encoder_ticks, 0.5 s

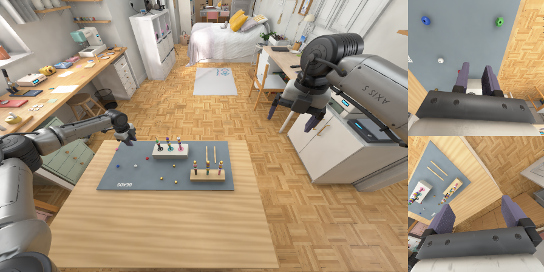R joints 111 5 -97 54 -70 98 -131, 624 -13 431, 0 0 -100, 0 -100 0, 94. L joints 69 82 -88 79 91 -71 -72, 422 650 106, 0 -1 -100, 93 37 0, 28. Torso joints 376. Base. Camera 227 41 703, 56 35 -75, 53 -85 0
3315,2105,939,2663,1257,3164,559,94,2827,2983,1050,2945,3085,1243,1233,28,376,0,0,2048

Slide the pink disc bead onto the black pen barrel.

3315,2105,939,2663,1257,3164,558,94,2736,2973,1040,2737,3192,1326,1093,28,376,0,0,2048
